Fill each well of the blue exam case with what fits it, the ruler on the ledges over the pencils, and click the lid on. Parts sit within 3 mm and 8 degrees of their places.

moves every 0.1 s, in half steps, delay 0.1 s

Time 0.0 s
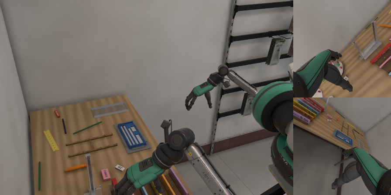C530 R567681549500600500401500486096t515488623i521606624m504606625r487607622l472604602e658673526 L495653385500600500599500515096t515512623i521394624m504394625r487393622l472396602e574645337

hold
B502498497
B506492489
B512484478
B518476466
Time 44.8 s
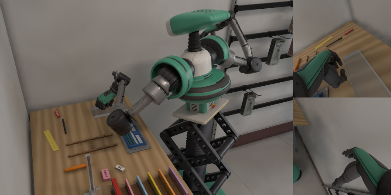C530 R597640672500600500421500561096t515488623i521606624m504606625r487607622l472604602e658661634 L439707583493598516592500540005t517467606i518439608m507457574r490460566l479461559e471674501

hold
hold
hold
hold
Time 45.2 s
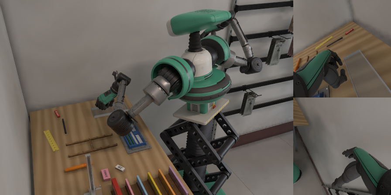C530 R597640672499600500421499561096t515488623i521606624m504606625r487607622l472604602e658661633 L439707583493598517592500540005t517467606i518439608m507457574r490460566l479461559e471674501

hold
L481496501500498500500t500501500i500499500
L455496502500494500500t500507500i499493500
L425496505500494500500t500509501i499492500
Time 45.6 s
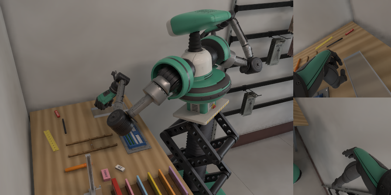C530 R597640672499600500421499561096t515488623i521606624m504606625r487607622l472604602e658661634 L435706583493598517591500541007t517469606i518437608m507457574r490460566l479461559e470674502

L401498507500494500500
L382496508502494501500t500503500
L373498507
L370498508501496503500e475484543
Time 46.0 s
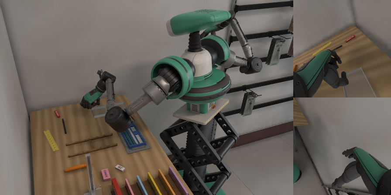C530 R597640672499600500421499561096t515488623i521606624m504606625r487607622l472604602e658661634 L413706585493598516589499545017t517476607i517431608m506457574r490460566l479461559e467672508

L370500508499496502500
L368504509501494503500
L370510508501494503500
L380520507501492503500
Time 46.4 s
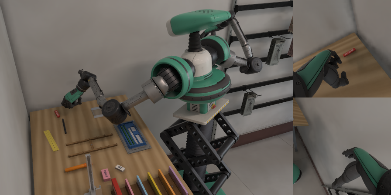C530 R597640672499600500421499561096t515488623i521606624m504606625r487607622l472604602e658661634 L386707586492598516588499548017t517476606i517431608m506457574r490460566l479461559e462669521

L398528505501492503500
L431534504
L461534503
L483522502
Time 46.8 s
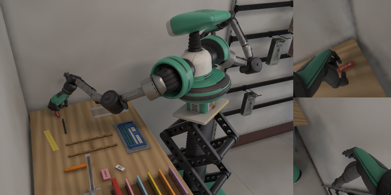C530 R597640672499600500421499561096t515488623i521606624m504606625r487607622l472604602e658661634 L370713587492598516586499551017t517476606i517431608m506457574r490460566l479461559e460666534

hold
L500500500
hold
hold
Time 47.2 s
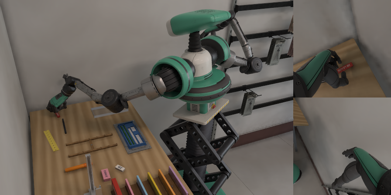C530 R597640672499600500421499561096t515488623i521606624m504606625r487607622l472604602e658661634 L370714587491598516586500551017t517476606i517431608m506457574r490460566l479461559e460666535

L498504499
L495508497500498500500
L495510497
L495510497
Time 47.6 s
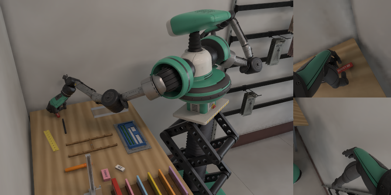C530 R597640672499600500421499561096t515488623i521606624m504606625r487607622l472604602e658661634 L369716587491598516586500552017t517476606i517431608m506457574r490460566l479461559e460666535

L495508497
L495510497
L498510499
L500512500
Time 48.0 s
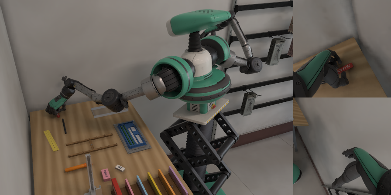C530 R597640672499600500421499561096t515488623i521606624m504606625r487607622l472604602e658661634 L368718586491598516586500552017t517476606i517431608m506457574r490460566l479461559e460666536

L500512500
L500512500
L500510500
L501512498
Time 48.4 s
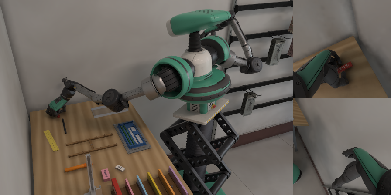C530 R597640672499600500421499561096t515488623i521606624m504606625r487607622l472604602e658661634 L368721586491598516586500552017t517476606i517431608m506457574r490460566l479461559e461667537

L501512498
L500512500
L500500500
L500498500500500500500
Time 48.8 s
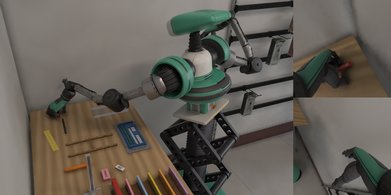C530 R598640672499600500421499561096t515488623i521606624m504606625r487607622l472604602e658661634 L368721586490598516586500552017t517476606i517431608m506457574r490460566l479461559e461667537

Lt499500500
hold
hold
hold
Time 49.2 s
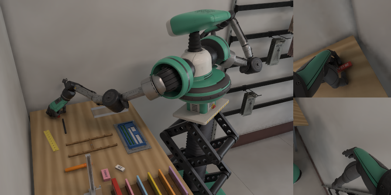C530 R597640672499600500421499561096t515488623i521606624m504606625r487607622l472604602e658661634 L368721586490598516586500552017t517476606i517431608m506457574r490460566l479461559e461667537

L500496500t501496500i500505500
L500492500t501495500
Li501505500
Li501505500
Lt500499500i501505500
